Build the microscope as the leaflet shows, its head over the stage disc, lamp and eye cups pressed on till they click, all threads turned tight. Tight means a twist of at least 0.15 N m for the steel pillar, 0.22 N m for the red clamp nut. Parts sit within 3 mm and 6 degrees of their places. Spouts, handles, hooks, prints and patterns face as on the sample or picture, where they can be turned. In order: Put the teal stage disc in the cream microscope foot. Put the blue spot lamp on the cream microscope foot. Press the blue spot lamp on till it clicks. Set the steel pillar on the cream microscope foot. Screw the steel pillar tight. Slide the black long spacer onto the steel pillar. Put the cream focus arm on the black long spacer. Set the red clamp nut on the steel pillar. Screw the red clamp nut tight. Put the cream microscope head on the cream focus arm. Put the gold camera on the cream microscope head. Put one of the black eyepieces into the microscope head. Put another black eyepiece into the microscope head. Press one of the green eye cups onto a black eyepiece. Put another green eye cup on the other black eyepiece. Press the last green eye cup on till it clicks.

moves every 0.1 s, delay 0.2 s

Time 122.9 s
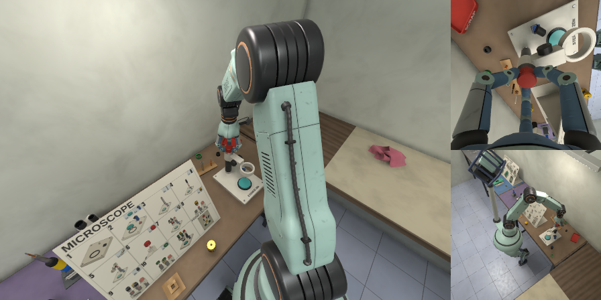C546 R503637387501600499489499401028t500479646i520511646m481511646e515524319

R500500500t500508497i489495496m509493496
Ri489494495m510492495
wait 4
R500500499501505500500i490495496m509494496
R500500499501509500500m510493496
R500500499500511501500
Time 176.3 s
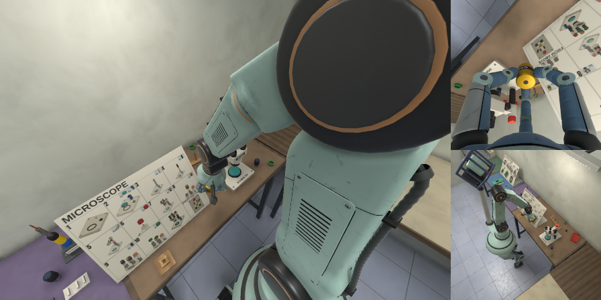C546 R486633342488597522411480542028t500478646i519511646m481511646e525508277

R520480545502509498500
R520484547498509497500
R519484547494508496500
R519483546489507495500
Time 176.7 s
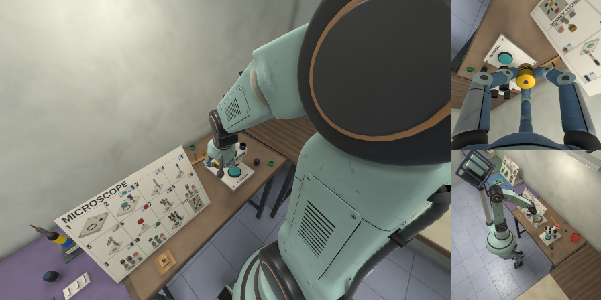C546 R495622360491596528417477552028t500478646i519511646m481511646e524508281

R519481545486507495500
R517481539487505497500
R514483531488503499500
R510493522491502499500
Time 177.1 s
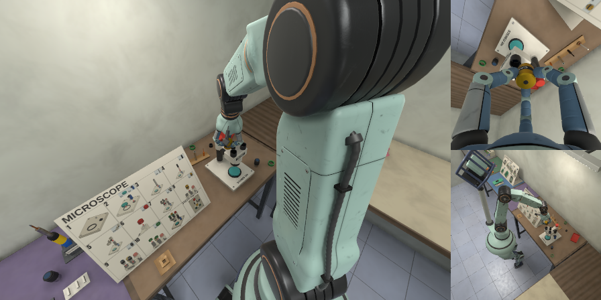C546 R503614379499599511423492563028t500478646i519511646m481511646e520513298

R506505514495502499500
R502512507
R500513502500500500500
R500508499
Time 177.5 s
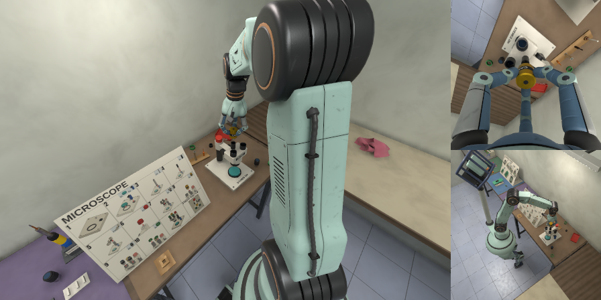C546 R507613387500600499425501566028t500478646i519511646m481511646e520517309

R500503500
hold
hold
hold
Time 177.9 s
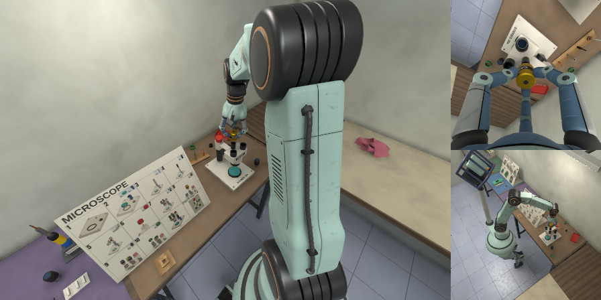C546 R507616387500600500424500566028t500478646i519511646m481511646e519518310

R500501500
R501503500499500500500
R501504501
R501504502499500500500
R500504501
R500505500
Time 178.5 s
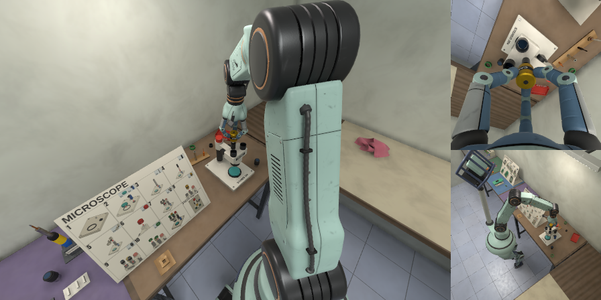C546 R508618388500600498424501566028t500478646i519511646m481511646e519519311

R500505500
R500505500
R500504500
R500504500
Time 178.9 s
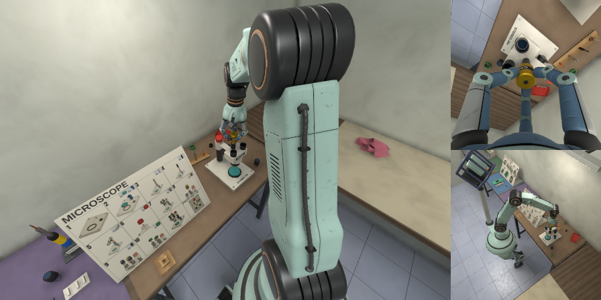C546 R508620388500600498424501566028t500478646i519511646m481511646e519519312

R500505500
R500505500
R500504500
R500504500
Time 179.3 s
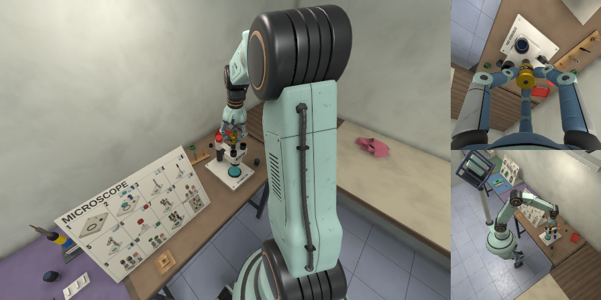C546 R508622388500600498424501565028t500478646i519511646m481511646e519520313

R500503500
R500500500
hold
R500500500
hold
